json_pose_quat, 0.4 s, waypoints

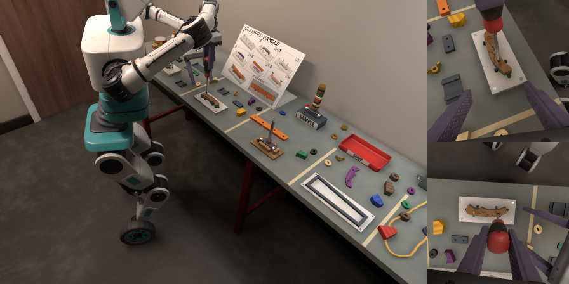R 426 104 204, 0 -1 -100, -38 92 -1, 33. L 415 178 70, 14 -56 -82, -97 -25 0, 90. Base. Camera 155 -1097 889, 19 69 -70, 98 -21 5
{"right": {"position": [0.426, 0.104, 0.204], "rotation": [0.000, -0.196, 0.981, -0.004], "gripper": 0.033}, "left": {"position": [0.415, 0.178, 0.070], "rotation": [0.186, 0.752, -0.585, 0.238], "gripper": 0.090}, "base": [0.000, 0.000, 0.000]}

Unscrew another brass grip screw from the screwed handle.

{"right": {"position": [0.424, 0.105, 0.202], "rotation": [0.000, -0.601, 0.799, -0.001], "gripper": 0.000}, "left": {"rotation": [0.186, 0.753, -0.585, 0.237]}}
